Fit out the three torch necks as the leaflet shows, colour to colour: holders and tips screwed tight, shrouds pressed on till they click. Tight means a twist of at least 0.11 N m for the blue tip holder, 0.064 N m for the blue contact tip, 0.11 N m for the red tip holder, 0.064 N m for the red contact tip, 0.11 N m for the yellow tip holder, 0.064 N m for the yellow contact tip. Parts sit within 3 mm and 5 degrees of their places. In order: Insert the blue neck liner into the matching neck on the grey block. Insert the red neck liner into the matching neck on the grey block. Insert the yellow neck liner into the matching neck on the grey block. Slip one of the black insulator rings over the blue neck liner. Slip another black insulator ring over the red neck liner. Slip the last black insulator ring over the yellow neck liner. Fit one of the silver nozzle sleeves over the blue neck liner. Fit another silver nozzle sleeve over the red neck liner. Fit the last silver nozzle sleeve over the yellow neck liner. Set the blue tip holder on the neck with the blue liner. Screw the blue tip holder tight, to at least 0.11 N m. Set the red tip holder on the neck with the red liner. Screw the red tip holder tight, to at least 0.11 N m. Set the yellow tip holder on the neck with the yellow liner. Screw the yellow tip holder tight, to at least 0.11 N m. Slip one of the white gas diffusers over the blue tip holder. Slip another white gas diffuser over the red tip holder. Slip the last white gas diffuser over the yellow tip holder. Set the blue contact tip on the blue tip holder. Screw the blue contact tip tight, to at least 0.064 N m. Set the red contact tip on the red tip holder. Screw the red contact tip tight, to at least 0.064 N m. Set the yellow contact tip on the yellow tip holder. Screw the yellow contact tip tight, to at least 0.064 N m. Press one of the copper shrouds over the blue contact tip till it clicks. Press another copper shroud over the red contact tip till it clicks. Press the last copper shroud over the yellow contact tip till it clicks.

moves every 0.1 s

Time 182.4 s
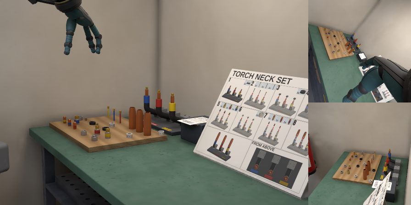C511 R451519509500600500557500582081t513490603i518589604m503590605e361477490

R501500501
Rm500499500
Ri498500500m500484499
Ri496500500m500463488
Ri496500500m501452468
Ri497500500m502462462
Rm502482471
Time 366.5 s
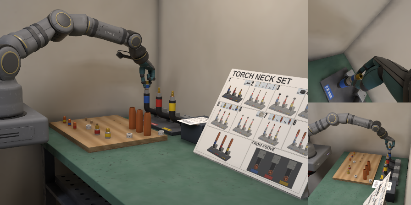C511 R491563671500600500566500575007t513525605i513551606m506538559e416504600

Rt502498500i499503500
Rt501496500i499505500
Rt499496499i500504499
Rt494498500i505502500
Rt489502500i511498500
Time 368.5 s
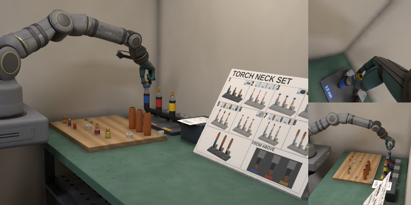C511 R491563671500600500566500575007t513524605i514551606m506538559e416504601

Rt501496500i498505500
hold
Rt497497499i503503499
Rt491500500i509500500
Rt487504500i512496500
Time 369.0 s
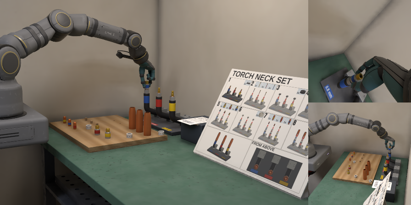C511 R491563672500600500566500575013t508521605i518555606m506538559e416504601

Rt488506500i511494500
Rt495508499i504492499
Rt504511499i497490498
Rt509513498i493488496
Rt511508499i494491497
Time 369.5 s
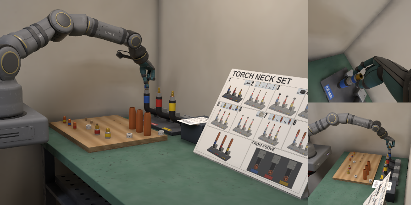C511 R491563672500600500566500575000t502530604i523547605m506538559e416504601

hold
R500500499t511506499
Rt510508498i496491496
Rt510508498i495491496
Rt511509497
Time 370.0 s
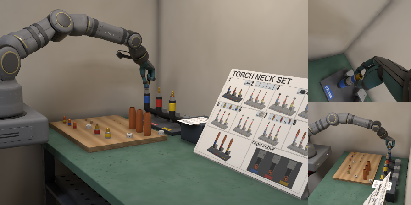C511 R491563671500600500566500575004t505527605i519550606m506538559e416504600

Ri496489496
Rt510511496i497489496
Rt509512496
Rt505499500i497501500
Rt504496500i499503500
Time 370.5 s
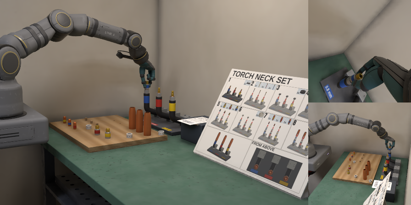C511 R491563671500600500566500575008t512524605i513552606m506538559e416504600

Rt503495500i499505500
Rt499496500i501503500
Rt493499500i506501500
Rt488503500i511497500
Rt487506500i512495500
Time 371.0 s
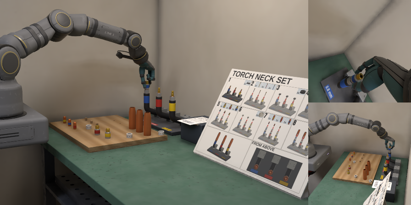C511 R491563672500600500566500575012t505521605i520554606m506538559e416504601

Rt492507500i507493499
Rt500510499i500491498
Rt508512499i495488497
Rt510512498i494488496
Rt510507499i495491497
Rt510507499
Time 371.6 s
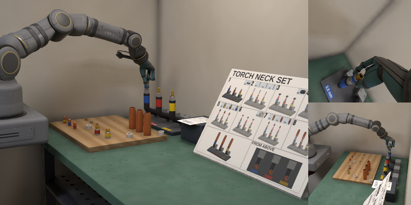C511 R491563671500600500566500575001t503529605i523547605m506538559e416504601

Rt510507498i495492496
Rt511508498i495491496
Rt511509497i495491496
Ri495490496
Rt510511496i495490496
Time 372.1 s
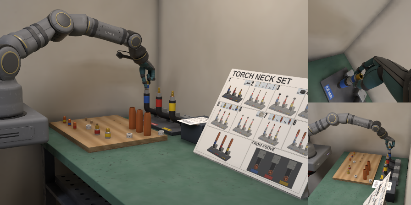C511 R491563672500600500566500575005t507526605i519549606m506538559e416504601

Ri497489496
Rt508513496
Rt504498500i499502500
Rt503495500i499505500
Rt501495500
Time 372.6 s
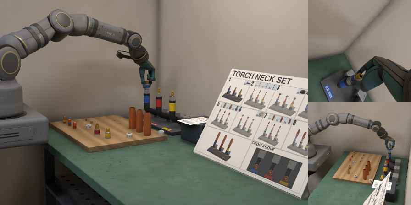C511 R491563671500600500566500575010t513523605i513553606m506538559e416504601

Rt496498500i504503500
Rt489501500i509499500
Rt486505500i512495500
Rt490507500i510493500
Rt497509500i503492499
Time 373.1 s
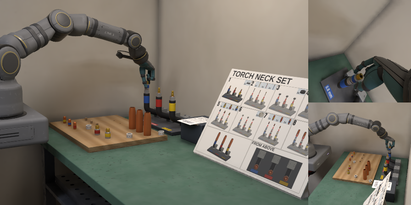C511 R491563672500600500566500575010t502522605i523553606m506538559e416504601

Rt506511499i497489497
Rt510513498i493487496
Rt511507499i495491497
Ri495492497
Rt510507498i495492496
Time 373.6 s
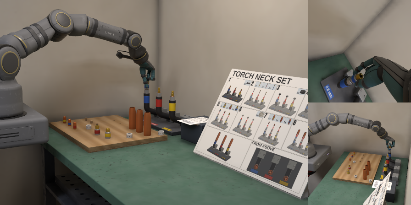C511 R491563671500600500566500575001t504529605i523547606m506538559e416504601

Rt510508498
Rt510509497i495491496
Rt510510497i495491496
Rt510511496i495490496
Rt510512496
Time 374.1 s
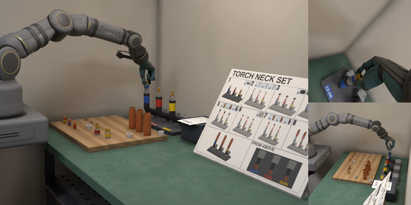C511 R491563672500600500566500575006t507526605i517550606m506538559e416504601

hold
Rt504499500i498501500
Rt503497500i499504500
Rt502496500i499505500
Rt497497499i502503499
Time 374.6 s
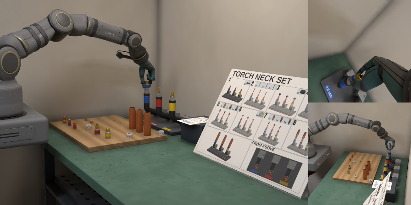C511 R491563671500600500566500575010t514522605i513553606m506538559e416504601

Rt491499500i507501500
Rt487503500i512497500
Rt487506500i511494500
Rt494508499i506493499
Rt502511499i498490498
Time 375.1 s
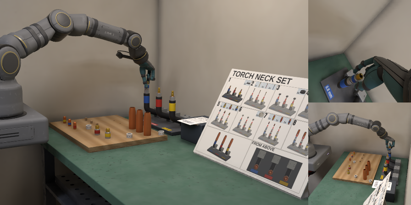C511 R491563671500600500566500575006t500525605i525551605m506538559e416504601

Rt509513499i494488497
Rt511508499
Ri495492497
Rt510507499
Rt510507498i495491496
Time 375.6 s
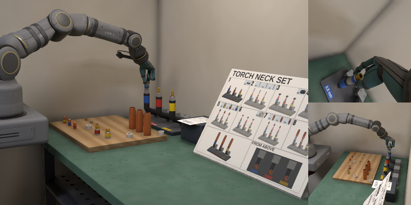C511 R491563671500600500566500575001t504528605i522548606m506538559e416504601

Rt510509497i495491496
Rt510509497
Rt510511497i496490496
Rt509512496i497489496
Rt509512496
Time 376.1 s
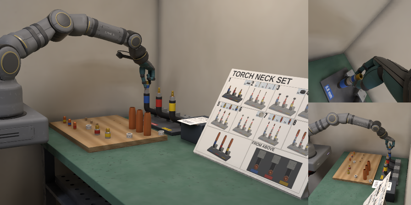C511 R491563672500600500566500575006t510525605i515551606m506538559e416504601

Rt504500500i497501500
Rt503498500i499503500
Rt502496500i499505500
Rt500496499i501504499
Rt494498499i505502499
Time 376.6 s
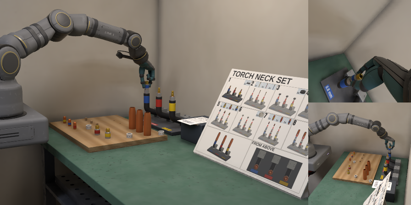C511 R491563671500600500566500575012t514521605i513555606m506538559e416504601

Rt488502500i510498500
Rt486505500i512495500
Rt491507500i508493500
Rt499509500i501491499
Rt507512499i496488497
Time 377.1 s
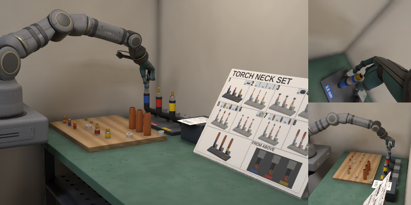C511 R491563671500600500566500575004t500526605i525549605m506538559e416504601

Rt510512498i494487496
Rt510507499i495491497
Rt510506499
Ri494492497
Rt510508498i494492496
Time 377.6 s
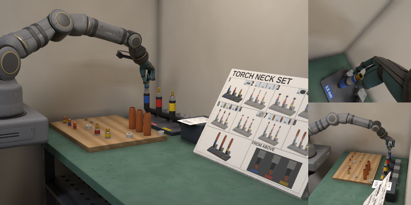C511 R491563671500600500566500575002t504528605i522547606m506538559e416504601

Rt510509497
Rt510510496i495490495
Rt510511496
Rt509512496i497489496
hold
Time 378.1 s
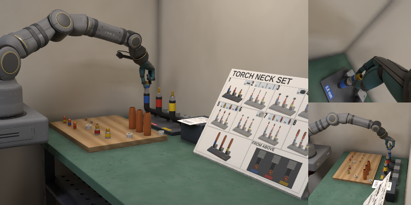C511 R491563672500600500566500575007t511525605i514551605m506538559e416504601

Rt503499500i499502500
Rt501496500i499505500
Rt500495500
Rt496497500i503503500
Rt491500500i509500500
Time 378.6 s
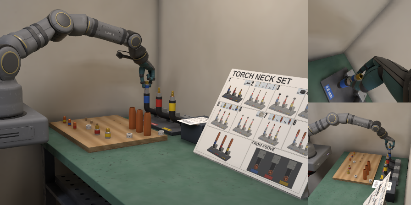C511 R491563672500600500566500575013t513521605i512555605m506538559e416504601

Rt487504500i512496500
Rt488506500i511494500
Rt495508499i504492499
Rt504511499i497490498
Rt510513498i493487496
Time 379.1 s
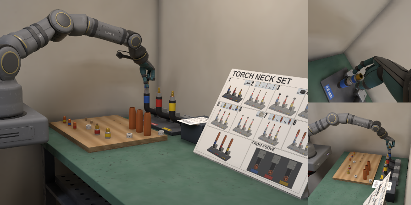C511 R491563672500600500566500575002t501528604i524548605m506538559e416504601

Rt511508499i494491497
hold
Rt510507499
Rt510508498i496491496
R500500499t510509497i496491496
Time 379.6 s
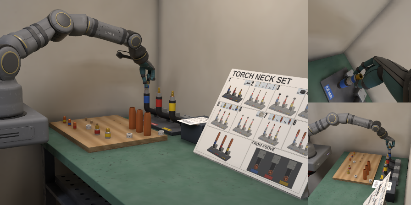C511 R491563672500600500566500575003t505527605i521548606m506538559e416504601

Rt510510497i495490496
Rt510511496
Ri496489496
Rt508513496
Rt504500500i498501500
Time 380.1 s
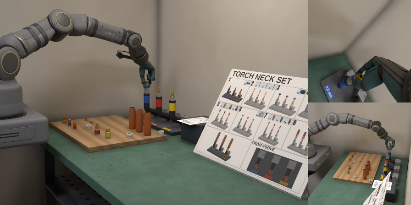C511 R491563672500600500566500575007t512525605i513551606m506538559e416504601

Rt502497500i499504500
Rt502495500i500505500
Rt499496499i502503499
Rt493499500i507501500
Rt488503500i511497500
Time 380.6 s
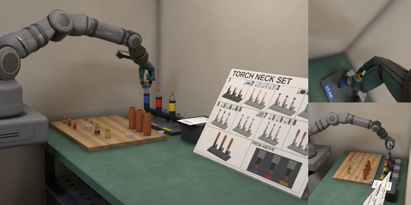C511 R491564672500600500566500575013t513520605i514555605m506538559e416504601

Rt487506500i512495500
Rt492507500i506493500
Rt501510499i500491498
Rt507512499i494488497
Rt510512498i494488496
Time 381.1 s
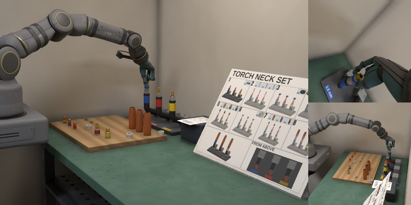C511 R491564671500600500566500575000t502529605i524547605m506538559e416504601

Rt510507499i495492497
Ri495492497
Rt511507498i495492496
Ri495491496
Rt510510497i495491496
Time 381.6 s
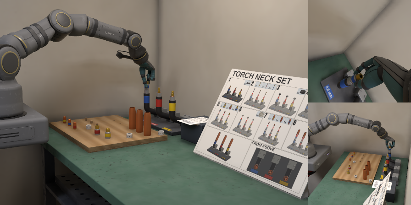C511 R491563672500600500566500575004t505527605i520549606m506538559e416504601

Rt510511497
Rt510512496i496489496
Ri498489496
hold
Rt503498500i499502500
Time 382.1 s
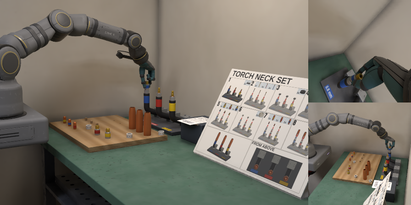C511 R491564671500600500566500575007t513525605i513551606m506538559e416504601

Rt502495500i499505500
Rt500495500
Rt495497499i504503499
Rt489501500i509499500
Rt486505500i512495500
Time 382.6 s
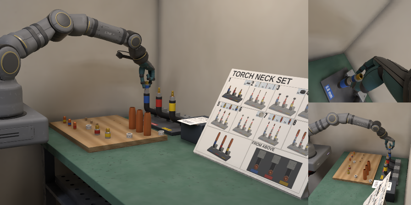C511 R491563672500600500566500575013t510520605i517555605m506538559e416504601

Rt490507500i510494500
Rt497509499i503492499
Rt505512499i496489498
Rt509513498i493487496
Rt511507499i495491497
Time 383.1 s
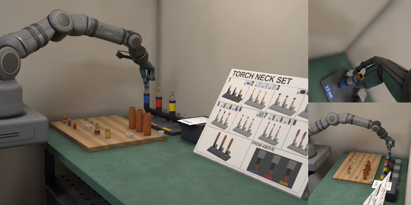C511 R491563672500600500566500575000t502530604i523547605m506538559e416504601

hold
Rt511507499i496492497
Rt510508498i495492496
Rt510509497i494491495
Rt510510496
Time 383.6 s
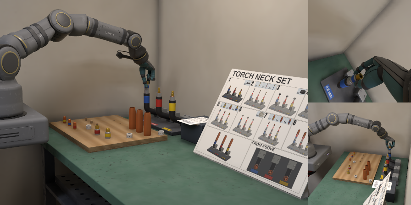C511 R491563672500600500566500575004t506527605i520549606m506538559e416504601

Rt510511496i495490495
Rt509512496i497489496
hold
Rt503499500i499501500
Rt502496500i499504500
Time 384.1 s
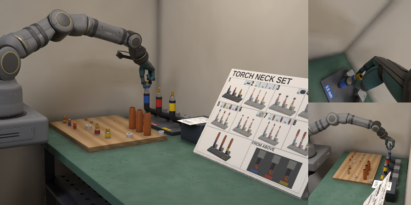C511 R491564671500600500566500575007t513525605i513552605m506538559e416504601

Rt501495500i499505500
Rt498497500i502503500
Rt492500500i508500500
R501500499t487504500i512496500
Rt487506500i511494500
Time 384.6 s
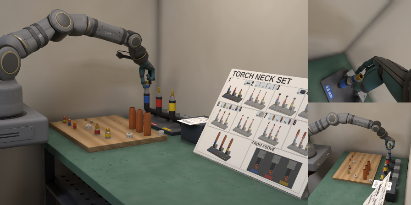C511 R491563672500600500566500575012t507521605i519555606m506538559e416504601

Rt494507500i506493500
Rt503510499i499491498
Rt509512498i494488496
Rt511509499i494490497
hold
